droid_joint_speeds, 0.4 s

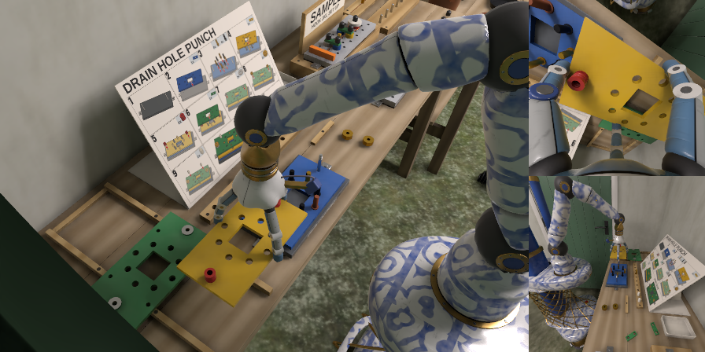R joints -14 17 10 109 -5 55 -63, 442 156 89, 0 -2 -100, 0 100 -2, 138, tips 0 -77 148, 67 38 148, -66 38 148. Torso joints 439. Base. Camera 166 562 768, 37 -56 -75, -82 -57 2

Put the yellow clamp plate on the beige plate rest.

[-0.40, 0.27, 0.11, -0.24, -0.11, -0.01, 0.55, 0.14, 0.000, -0.003, -0.001, -0.003, -0.001, 0.000, 0.002, -0.003, 0.000, 0.000, 0.000, 0.000, 0.000]
